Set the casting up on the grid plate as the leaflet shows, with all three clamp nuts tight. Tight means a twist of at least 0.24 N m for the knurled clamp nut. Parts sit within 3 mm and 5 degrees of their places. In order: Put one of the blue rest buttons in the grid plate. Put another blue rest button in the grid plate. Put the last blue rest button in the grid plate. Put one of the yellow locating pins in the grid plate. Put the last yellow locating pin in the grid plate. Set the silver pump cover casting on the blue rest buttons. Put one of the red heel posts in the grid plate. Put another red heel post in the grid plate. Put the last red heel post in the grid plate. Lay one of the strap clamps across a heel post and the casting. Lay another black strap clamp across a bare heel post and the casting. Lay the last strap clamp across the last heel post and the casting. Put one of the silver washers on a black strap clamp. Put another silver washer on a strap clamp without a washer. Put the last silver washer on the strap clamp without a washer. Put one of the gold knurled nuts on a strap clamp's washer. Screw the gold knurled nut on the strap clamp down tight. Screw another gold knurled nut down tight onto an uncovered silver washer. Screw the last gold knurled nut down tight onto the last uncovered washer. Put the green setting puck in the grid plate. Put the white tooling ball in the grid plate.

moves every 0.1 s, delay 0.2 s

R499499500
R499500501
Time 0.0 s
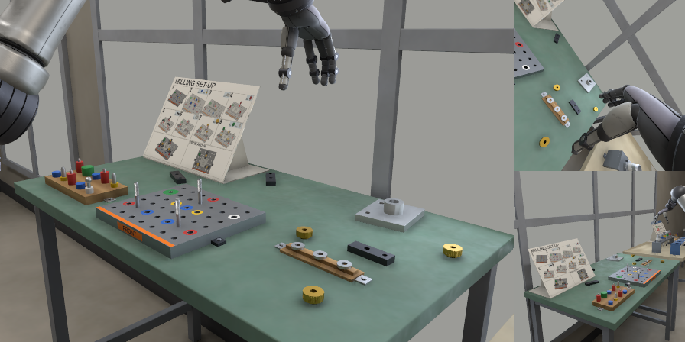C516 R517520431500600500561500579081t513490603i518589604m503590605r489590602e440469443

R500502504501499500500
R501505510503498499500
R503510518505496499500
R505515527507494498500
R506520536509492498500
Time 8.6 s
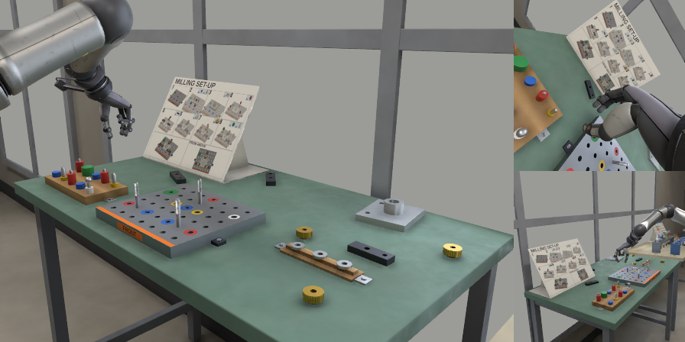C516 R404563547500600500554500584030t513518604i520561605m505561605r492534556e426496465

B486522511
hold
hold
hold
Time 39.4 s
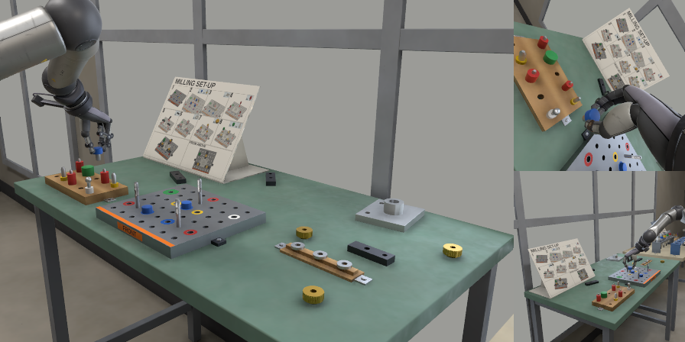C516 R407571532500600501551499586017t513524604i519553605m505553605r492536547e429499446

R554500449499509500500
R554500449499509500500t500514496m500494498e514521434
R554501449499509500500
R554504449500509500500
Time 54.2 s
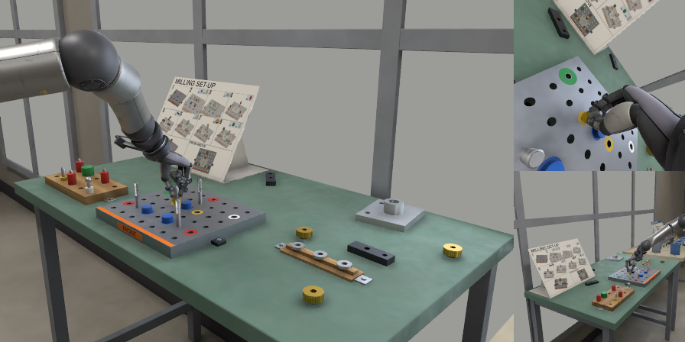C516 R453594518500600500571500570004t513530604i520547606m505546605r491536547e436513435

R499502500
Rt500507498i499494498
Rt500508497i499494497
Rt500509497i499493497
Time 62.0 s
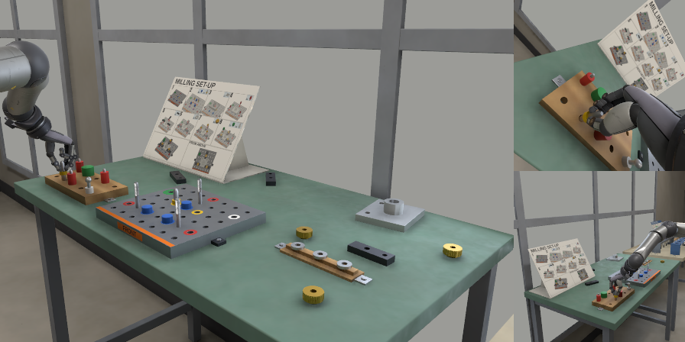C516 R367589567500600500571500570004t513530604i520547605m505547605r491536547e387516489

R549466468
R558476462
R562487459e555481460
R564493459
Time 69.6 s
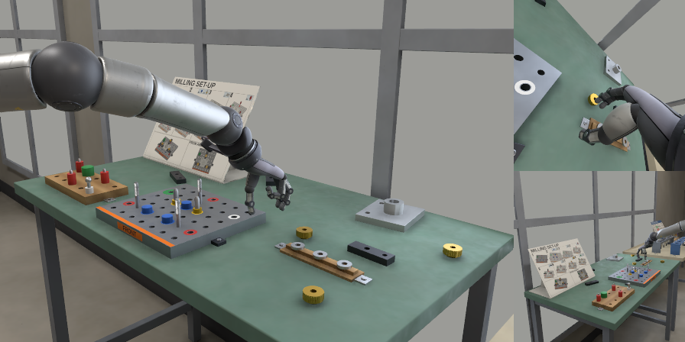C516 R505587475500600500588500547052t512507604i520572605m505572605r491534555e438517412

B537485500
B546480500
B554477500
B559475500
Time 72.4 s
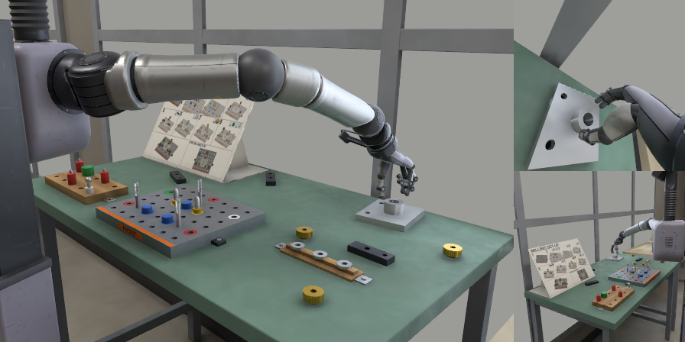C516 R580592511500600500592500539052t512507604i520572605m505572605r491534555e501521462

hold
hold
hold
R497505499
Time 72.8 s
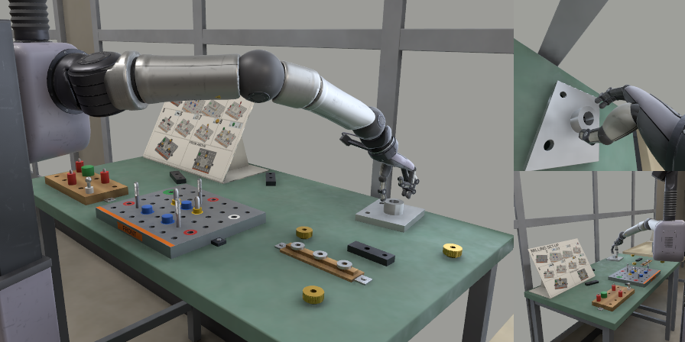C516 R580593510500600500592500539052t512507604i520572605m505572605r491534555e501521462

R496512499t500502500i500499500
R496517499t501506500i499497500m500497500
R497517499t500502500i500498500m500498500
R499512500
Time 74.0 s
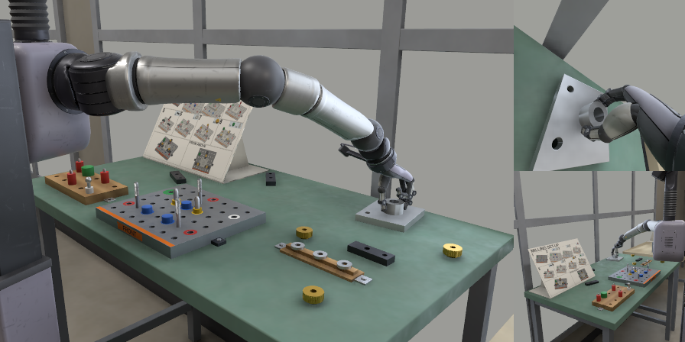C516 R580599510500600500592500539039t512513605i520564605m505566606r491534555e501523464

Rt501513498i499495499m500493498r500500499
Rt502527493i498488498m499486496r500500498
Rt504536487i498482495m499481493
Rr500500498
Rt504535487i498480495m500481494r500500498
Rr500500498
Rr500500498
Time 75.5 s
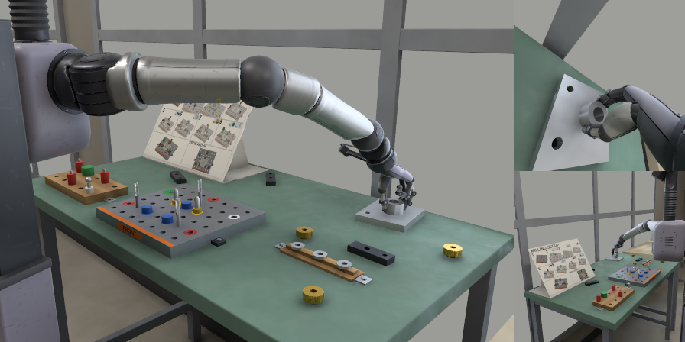C516 R579599510500600500592500539034t512516604i519563605m504563605r491535548e501523464

hold
hold
R498488500
R498476500
R497458500501502500500
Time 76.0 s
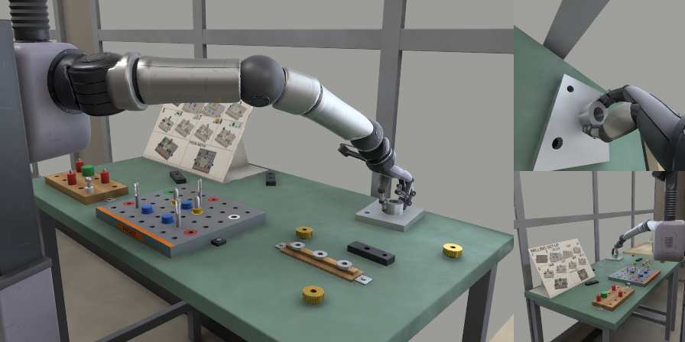C516 R579599510500600500592500539034t512516604i519563605m504564605r491535547e501523464

R494443500501505500500
R488434499500511500500
R483436498500516500500
R478449497500521500500
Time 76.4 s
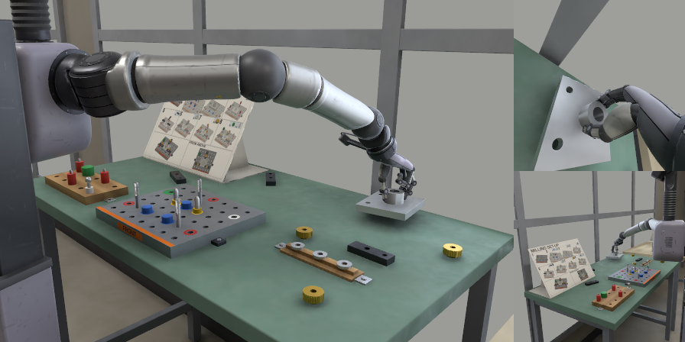C516 R579588510500600500593500536034t512516604i520563605m504564605r491535547e500518458

R476464497500524499500
R475478497500526499500
R475487497500526499500
R475492497500526499500
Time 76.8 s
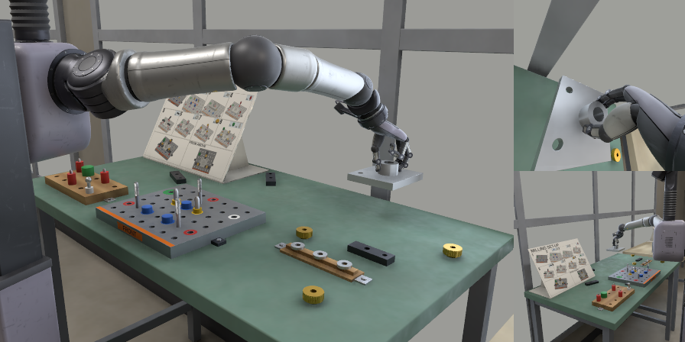C516 R572573509500600500599500512034t512516604i520563605m504564605r491535547e498514451

R475495497500526500500
R475496497500526500500
R474496497500526500500
R474497497500526500500
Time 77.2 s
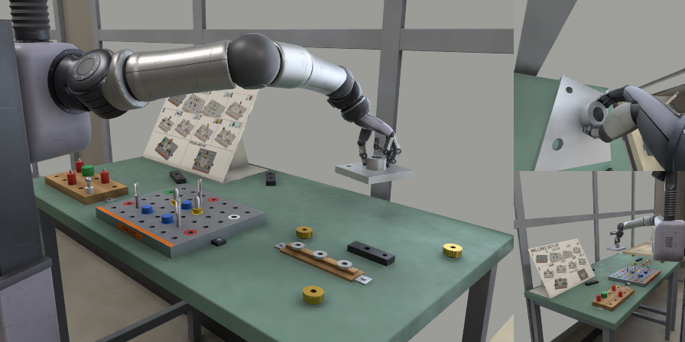C516 R565572509500600500599500487034t512516604i520563605m504564605r491535547e498513451

R474497497500526500500
R475497497499526500500
R475496497499526500500
R475496497499526500500
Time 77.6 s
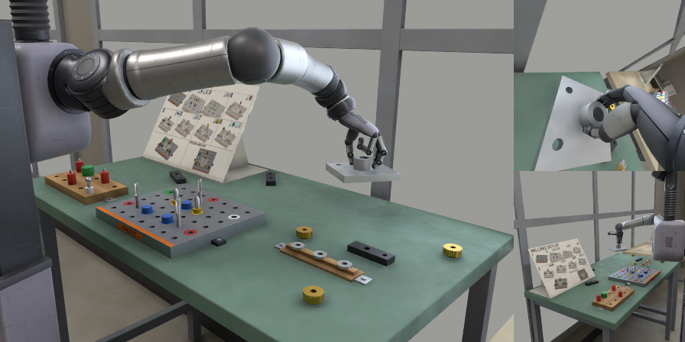C516 R558572508500600500592500460034t512516604i520563605m504564605r491535547e498511453

R475496497500525500500
R476496497500523500500
R478497497500521500500
R482497498500517500500
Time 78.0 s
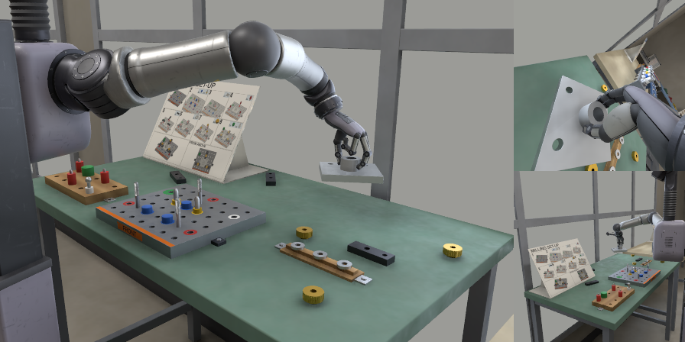C516 R551572507500600500577500436034t512516604i520563605m504564605r491535547e498509457

R487497499500513500500
R491496499
R495496499
hold
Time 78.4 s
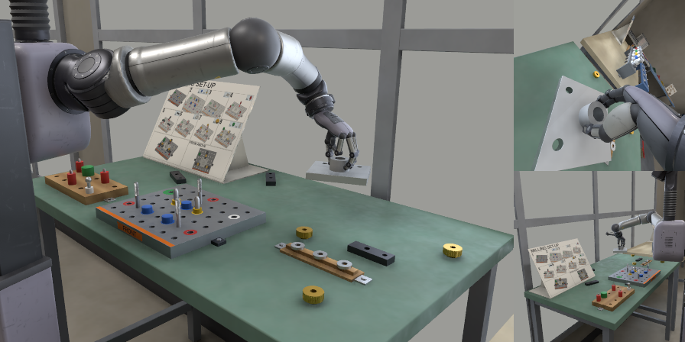C516 R546572507500600500564500424034t512516604i520563605m504564605r491535547e498508459

hold
hold
B499502500
B495509500
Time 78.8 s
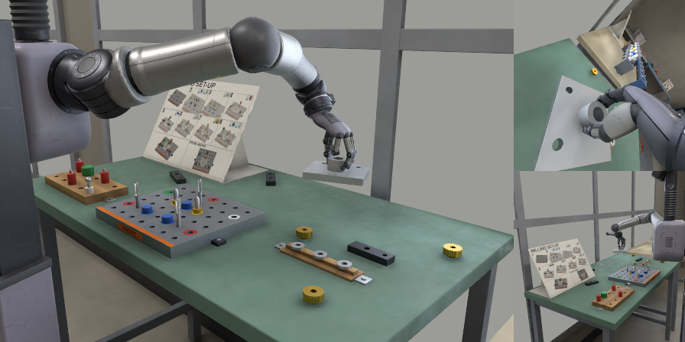C516 R545572506500600500563500422034t511516604i520563605m504564605r491535547e498508459

B488518500
B482529500
B476538500
B472545500
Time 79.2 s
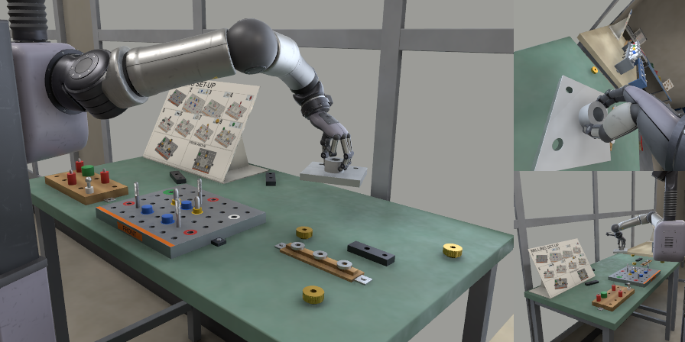C516 R540573506499600500563500422034t512516604i520563605m504564605r491535547e490508459

B468551500
B466556500
B464559500
B463560500
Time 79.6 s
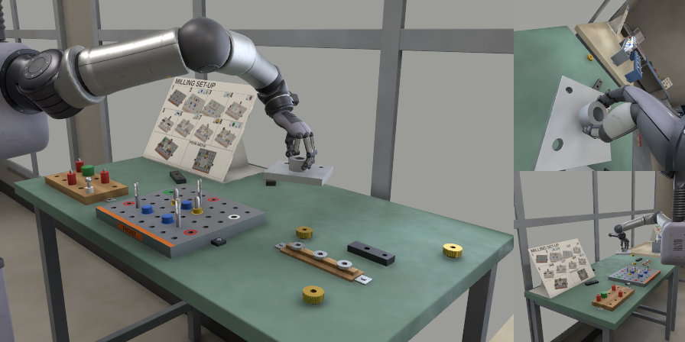C516 R517572506500600500563500422034t512516604i520563605m504564605r491535547e467508458

B463559499
B464557499
B467552500
B471547500
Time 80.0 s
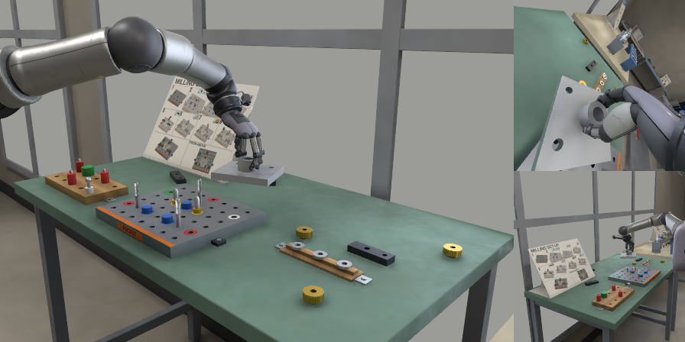C516 R488572505500600500563500422034t511516604i520563605m504564605r491535547e438508458

B476539500
B481531500
B487521500
B493511500
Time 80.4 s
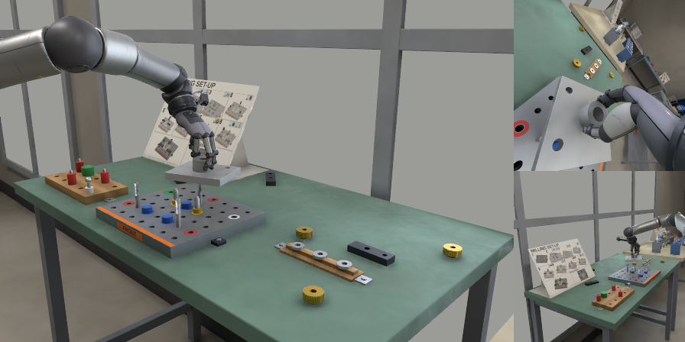C516 R466572504500600500563500422034t511516604i520563605m504564605r491535547e418508457

hold
hold
hold
hold
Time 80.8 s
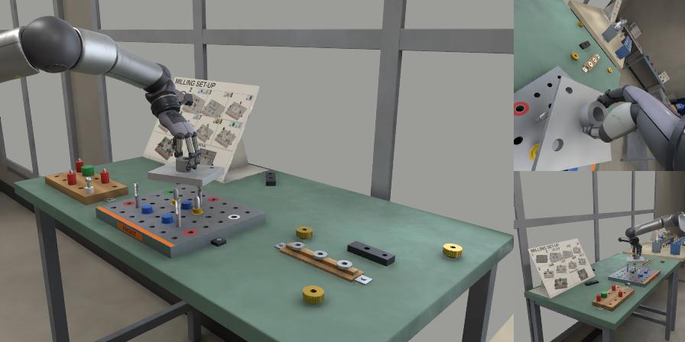C516 R462572504500600500563500422034t511516604i520563605m504564605r491535547e415508457

hold
hold
hold
R498496500
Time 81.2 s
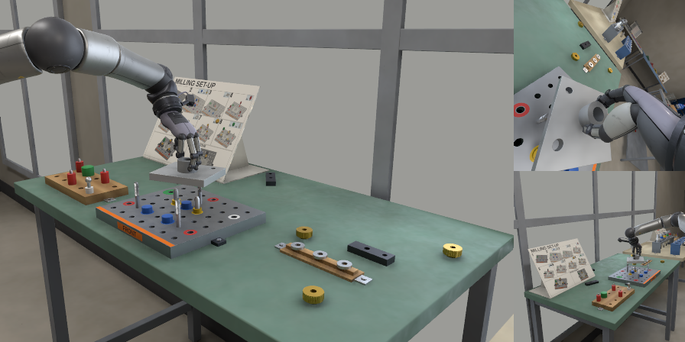C516 R462572504500600500563500422034t511516604i520563605m504564605r491535547e415508457

R495495499500504500500
R491493499500508500500
R487493498500513500500
R483494498500518500500
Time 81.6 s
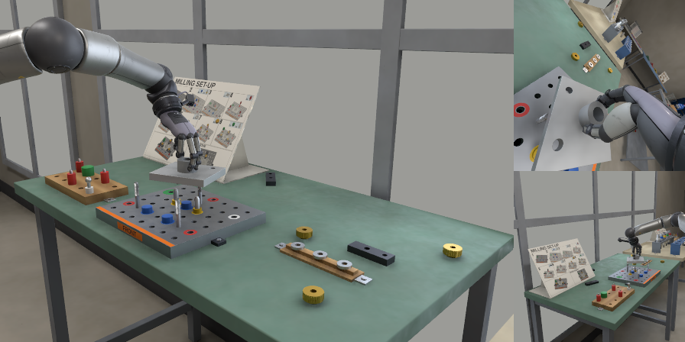C516 R462572504500600500562500421034t511516604i520563605m504564605r491535547e415507457

R480497497500521500500
R478500497500524500500t505535487i498480494r500501500
R478509497500523500500
R481518497500520500500
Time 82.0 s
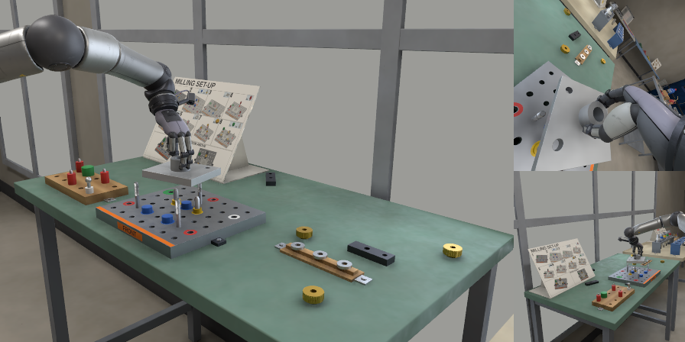C516 R457571504499600500546500411034t511516604i520563605m504564605r491535547e415507459

R486523498500514500500
R492522499
R496514499
hold
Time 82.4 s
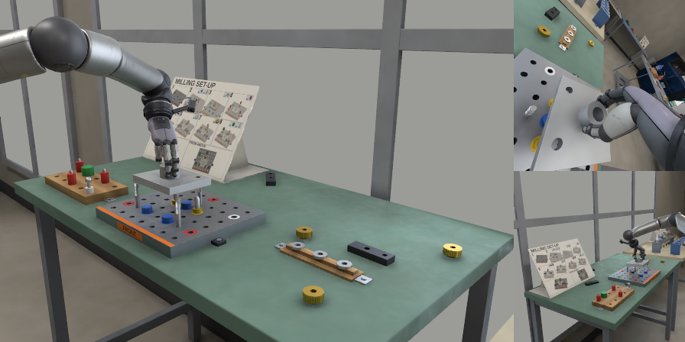C516 R452577503499600500527500404034t512516604i520563605m504563605r491536547e416508462

hold
R498497500
hold
hold
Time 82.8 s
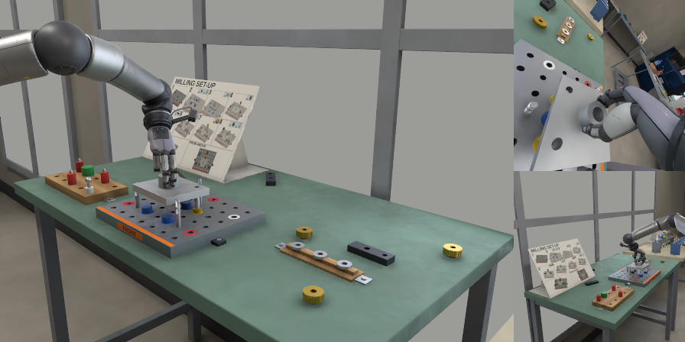C516 R452581503499600500525500403034t512516604i520563605m504563605r491536547e416509463

R498498500501500499500
R498500500501500497500
R497502500501501495500
R497504500
R497504500
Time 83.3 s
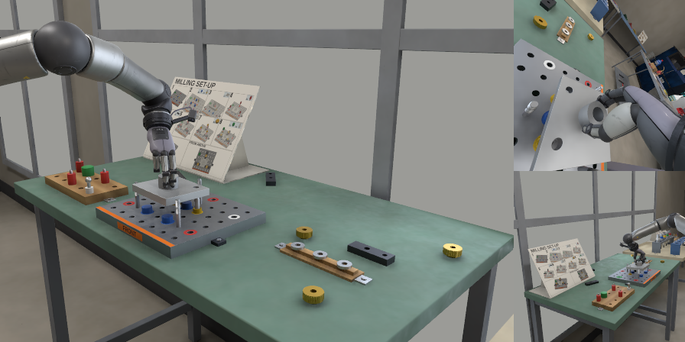C516 R451581503501600501525500403034t512516604i520563605m504563605r491536547e416509463

R498504500
R499504500
R499505499
R498505500
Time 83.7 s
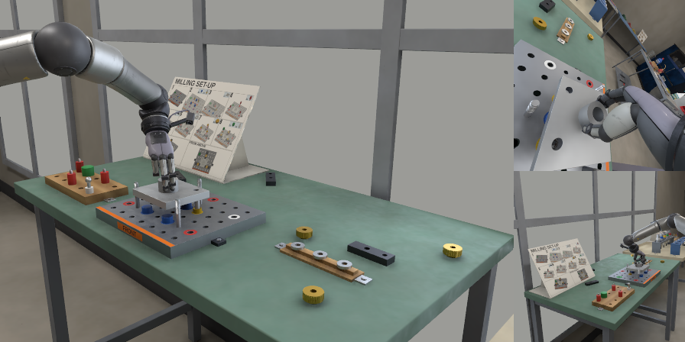C516 R451584503504600501525500403034t512516604i520563605m504563605r491536547e416510463

R498504500
R498504500
R498504500
R498505500
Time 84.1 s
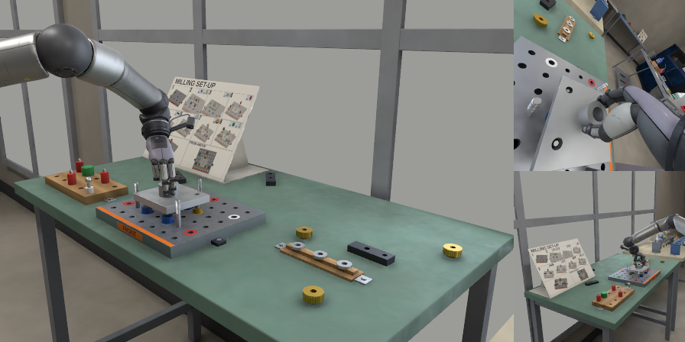C516 R451586503504600501524500403034t512516604i520563605m504563605r491536547e416510464

R499505500
R499504500
R498503499
R498501499
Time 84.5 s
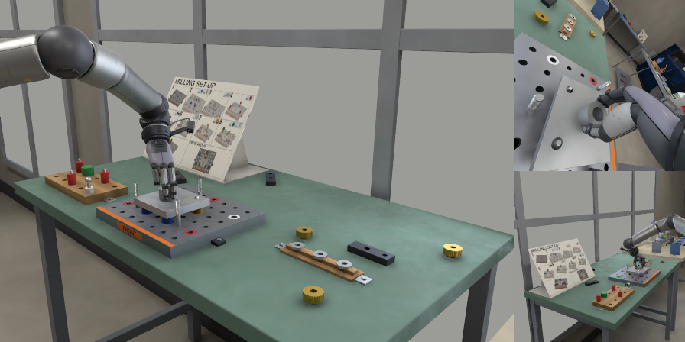C516 R451589503504600501525500403034t512516604i520563605m504563605r491536547e416511465

hold
hold
R499497500t502535487
hold
hold
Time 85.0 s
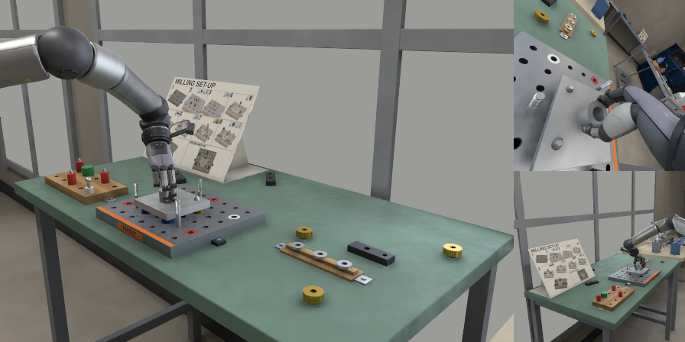C516 R451589503504600501525500403034t513516604i520562605m504563605r491536547e416511465

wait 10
R499499500t501522494i498487497m501489497
Rt500504500i500498500m500498500
Rt500499500i500501500m500501500
Rt500498500i500503500m500502500
Rt500497500i500504500m500503500
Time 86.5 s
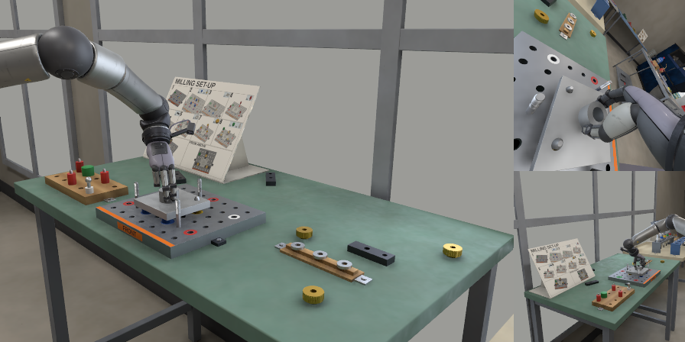C516 R451589503504600501524500403037t512514605i520564606m504564606r491536547e416511465

Rt500493499i500506500m500506500r500499501
Rt500492499i500507500m500510499r500499504
Rt500495500i500503500m501506500r500498506
Rt501499501m501500500r500498506
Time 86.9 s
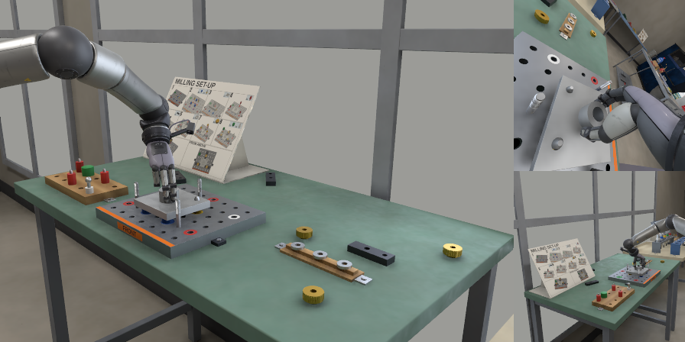C516 R451589503504600501525500403049t512508604i520570606m504571606r491536548e416511465

Rm501497500r500499504
Rt500502500
Rr500500501
Rr500500501
hold
